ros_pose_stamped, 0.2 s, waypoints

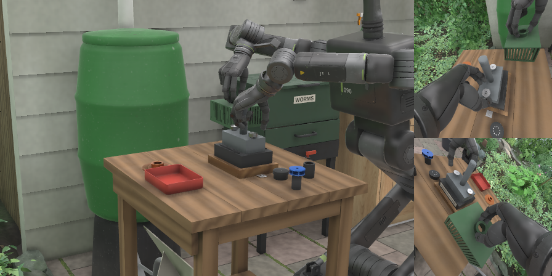R 443 -180 166, 0 0 -100, 91 42 0, 29, tips 16 26 124, 24 69 125, 6 70 125, -10 42 56, -22 42 51. L 532 45 138, -28 -19 -94, -58 82 1, 42, tips 15 -18 124, 24 -75 125, 6 -76 126, -10 -40 66, -21 -39 59. Base. Camera 1424 1340 519, -48 -84 -26, -87 50 1
right_pose: {position: {x: 0.4431, y: -0.1803, z: 0.1656}, orientation: {x: 0.536, y: 0.844, z: 0.001, w: 0.001}}
right_gripper: {position: 0.0287}
right_thumb: {thumb_x: 0.0156, thumb_y: 0.0258, thumb_z: 0.1242}
right_index: {index_x: 0.0238, index_y: 0.0690, index_z: 0.1252}
right_middle: {middle_x: 0.0057, middle_y: 0.0700, middle_z: 0.1247}
right_ring: {ring_x: -0.0097, ring_y: 0.0420, ring_z: 0.0560}
right_little: {little_x: -0.0218, little_y: 0.0417, little_z: 0.0512}
left_pose: {position: {x: 0.5320, y: 0.0454, z: 0.1382}, orientation: {x: 0.299, y: -0.939, z: 0.049, w: 0.165}}
left_gripper: {position: 0.0420}
left_thumb: {thumb_x: 0.0150, thumb_y: -0.0182, thumb_z: 0.1243}
left_index: {index_x: 0.0238, index_y: -0.0750, index_z: 0.1251}
left_middle: {middle_x: 0.0065, middle_y: -0.0755, middle_z: 0.1257}
left_ring: {ring_x: -0.0097, ring_y: -0.0403, ring_z: 0.0657}
left_little: {little_x: -0.0211, little_y: -0.0387, little_z: 0.0592}
base: {forward: 0.0000, left: 0.0000, turn_left: 0.000}

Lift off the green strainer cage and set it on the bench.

right_pose: {position: {x: 0.4418, y: -0.1833, z: 0.1161}, orientation: {x: 0.537, y: 0.844, z: 0.000, w: 0.002}}
right_gripper: {position: 0.0138}
right_thumb: {thumb_x: 0.0168, thumb_y: 0.0457, thumb_z: 0.1182}
right_index: {index_x: 0.0223, index_y: 0.0588, index_z: 0.1225}
right_middle: {middle_x: 0.0057, middle_y: 0.0619, middle_z: 0.1220}
right_ring: {ring_x: -0.0105, ring_y: 0.0418, ring_z: 0.0562}
right_little: {little_x: -0.0215, little_y: 0.0417, little_z: 0.0512}
left_pose: {position: {x: 0.5317, y: 0.0457, z: 0.1384}, orientation: {x: 0.299, y: -0.939, z: 0.049, w: 0.165}}
left_gripper: {position: 0.0421}
left_thumb: {thumb_x: 0.0152, thumb_y: -0.0177, thumb_z: 0.1243}
left_index: {index_x: 0.0237, index_y: -0.0750, index_z: 0.1250}
left_middle: {middle_x: 0.0064, middle_y: -0.0752, middle_z: 0.1256}
left_ring: {ring_x: -0.0098, ring_y: -0.0402, ring_z: 0.0653}
left_little: {little_x: -0.0208, little_y: -0.0387, little_z: 0.0592}
base: {forward: -0.0001, left: -0.0002, turn_left: 0.000}
